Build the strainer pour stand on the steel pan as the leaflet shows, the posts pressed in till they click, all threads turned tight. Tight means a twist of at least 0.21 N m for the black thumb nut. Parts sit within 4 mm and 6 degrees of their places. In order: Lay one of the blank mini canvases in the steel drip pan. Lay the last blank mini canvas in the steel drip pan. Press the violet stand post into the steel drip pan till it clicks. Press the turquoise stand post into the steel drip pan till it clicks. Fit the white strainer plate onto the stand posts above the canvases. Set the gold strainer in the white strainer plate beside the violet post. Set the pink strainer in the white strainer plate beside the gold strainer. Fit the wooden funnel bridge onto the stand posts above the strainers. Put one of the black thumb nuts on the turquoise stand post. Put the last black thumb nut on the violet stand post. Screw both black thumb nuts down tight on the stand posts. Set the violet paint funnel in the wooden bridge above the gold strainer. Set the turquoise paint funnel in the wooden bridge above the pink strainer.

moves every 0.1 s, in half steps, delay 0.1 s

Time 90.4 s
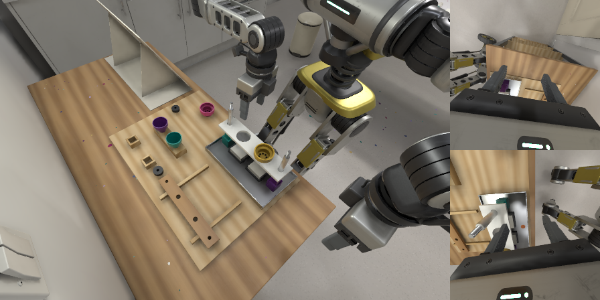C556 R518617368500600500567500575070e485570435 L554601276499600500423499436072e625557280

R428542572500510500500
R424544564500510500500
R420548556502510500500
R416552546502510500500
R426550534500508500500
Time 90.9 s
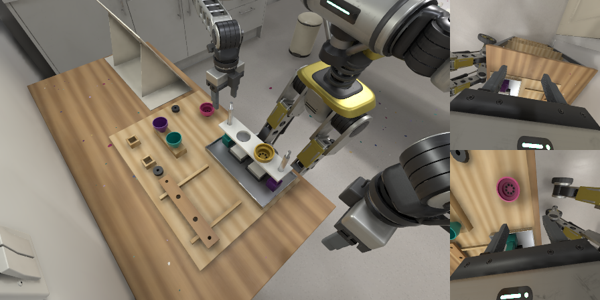C556 R497629386501600500574499568070e484574458 L554601276499600500423499436072e625557280

R442542522500506502500
R464532512
R484526504
R498516500500500500500
R502506500
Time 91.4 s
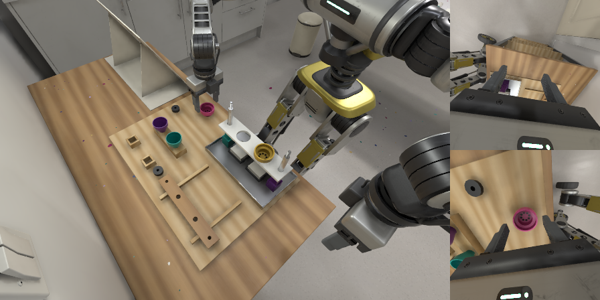C556 R486639391500600500576499565070e485576462 L554601276499600500423499436072e625557280

R500502500
hold
hold
R502512500
R502524500
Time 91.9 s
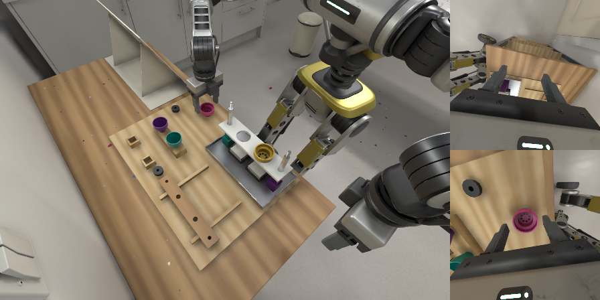C556 R486641391500600500576500565070e485577462 L554601276499600500423499436072e625557280

R502522502
R500510500
R500502500
hold
R500500500500500500481
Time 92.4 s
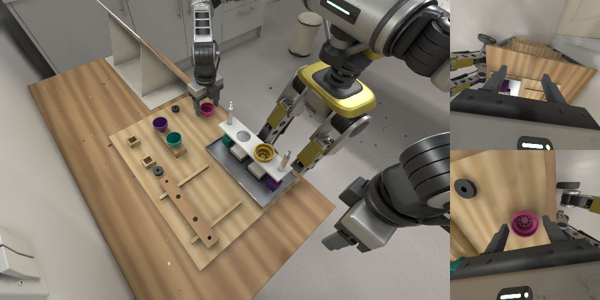C556 R487644391500600500576500565070e486578462 L554601276499600500423499436072e625557280

hold
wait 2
R500498500500500500497
R506484500
R514468496
R534454490498498500500
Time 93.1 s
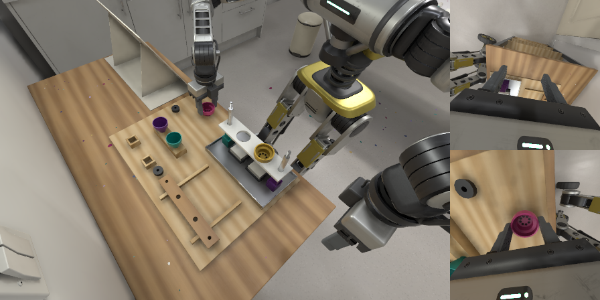C556 R488641391500600500576500565053e485577462 L554601276499600500423499436072e625557280

R558446482500494500500
R570442474500490500500
R574442464500488500500
R574446456500488500500
R570448446500488500500
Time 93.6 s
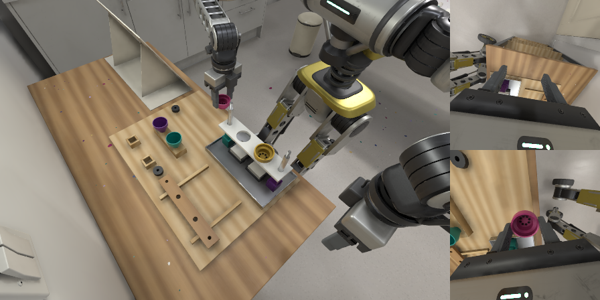C556 R505626384500600500571500571053e483573451 L554601276499600500423499436072e625557280

R560452434500488500500
R552458424500488498500
R538466414500488498500
R520474408500488500500
R500486406500490500500
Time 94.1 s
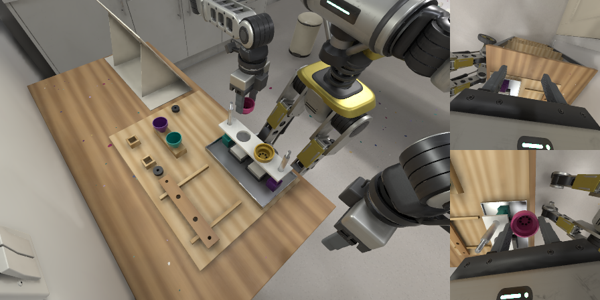C556 R519615363500600500562500579053e487568425 L554601276499600500423499436072e625557280

R486496410500490500500
R482506432
R482512458
R488510480498498500500
hold
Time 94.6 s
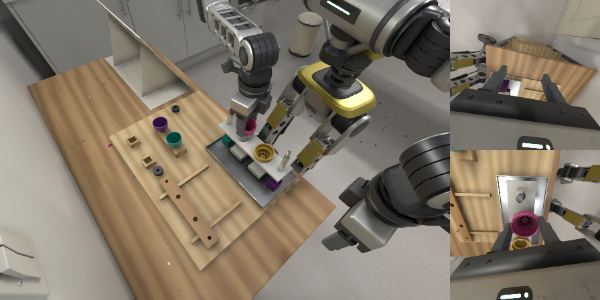C556 R516615345500600501557499582053e493566413 L554601276499600500423499436072e625557280

R498500500
hold
hold
hold
R498512500500500502500
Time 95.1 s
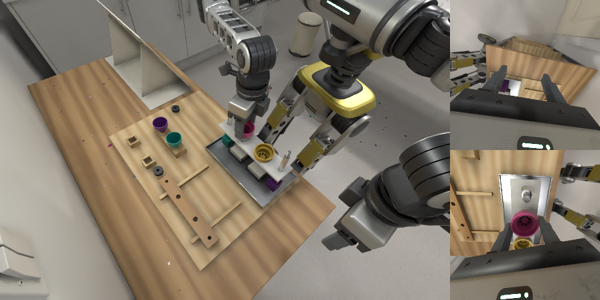C556 R516615345501600500557500582053e493566413 L554601276499600500423499436072e625557280

R498524498
R500530498
R500528500
R500518500
R500508500
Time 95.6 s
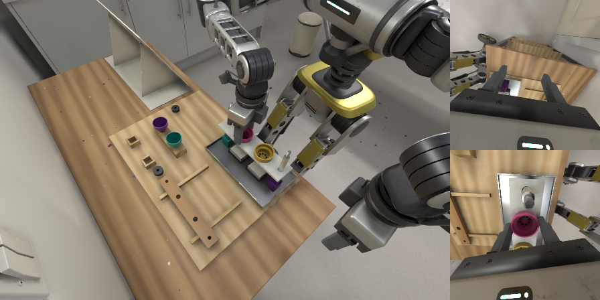C556 R515621344500600500557500582053e493569413 L554601276499600500423499436072e625557280

hold
hold
R500504500500500500511
hold
hold
hold
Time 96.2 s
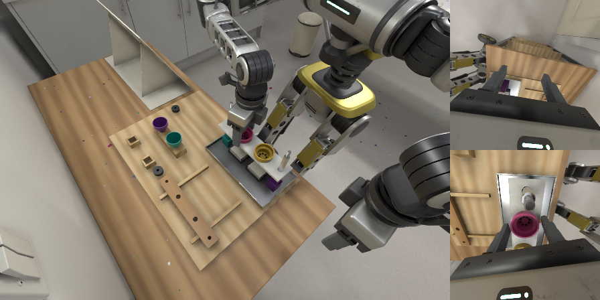C556 R515622344500600500557500582064e493570413 L554601276499600500423499436072e625557280

R500490502 L492500502
R498472502 L478504506
R486460514 L456512514e458494494
R468456532 L434522522e438496492
R446460548500508500500 L416530526e422502492
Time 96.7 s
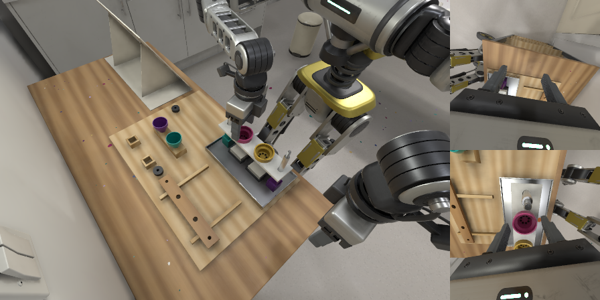C556 R512614348499600500557500582064e491566417 L545604278499600500423499436072e617557278

R426468558500518500500 L410536528e412506498
R414474560500526500500 L408538530e410504504
R412480560500530498500 L408538530e408508508
R408486558500530500480 L408540528500500500482
R406490556502530500500 L408542528
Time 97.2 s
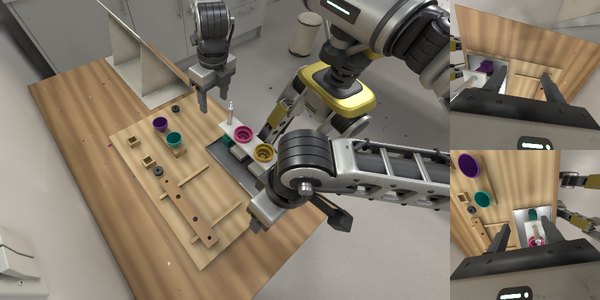C556 R489607364500600499575500567050e484563436 L519614286500600500423500436055e591559280

R406490554502532500500 L408542528
R404492553500532500500 L410544528
R404496551500530502500 L410544528
R404498549500530502500 L412546528
R402498549500530500500 L412550526
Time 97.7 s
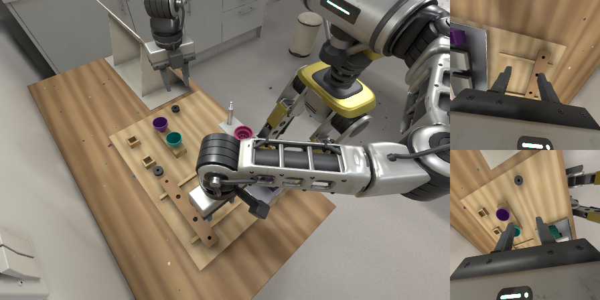C556 R462606379500600500591500542044e482561447 L494626294500600500423500436054e566565292

R402500549500532500500 L414552526
R404502547500530502500 L426552524
R406504546500528502500 L446546516
R422506538500524502500 L470538506
R446508524500518502500 L488528500
